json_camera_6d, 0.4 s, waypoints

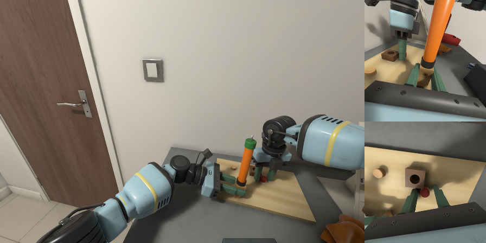R 302 207 567, 0 89 45, 100 -2 4, 40. L 189 215 499, 96 26 -8, -19 44 -88, 28. Base. Camera 466, 0 -90 -45
{"right": {"position": [0.302, 0.207, 0.567], "rotation": [-0.050, -0.448, 0.893, 0.999, -0.024, 0.044], "gripper": 0.040}, "left": {"position": [0.189, 0.215, 0.499], "rotation": [0.190, -0.860, -0.474, -0.195, 0.441, -0.876], "gripper": 0.028}, "base": [0.000, 0.000, 0.000]}

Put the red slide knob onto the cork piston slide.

{"right": {"position": [0.302, 0.206, 0.568], "rotation": [-0.051, -0.447, 0.893, 0.999, -0.024, 0.044], "gripper": 0.000}, "left": {"position": [0.188, 0.217, 0.501], "rotation": [0.198, -0.858, -0.474, -0.195, 0.440, -0.877], "gripper": 0.000}, "base": [0.000, 0.000, 0.000]}
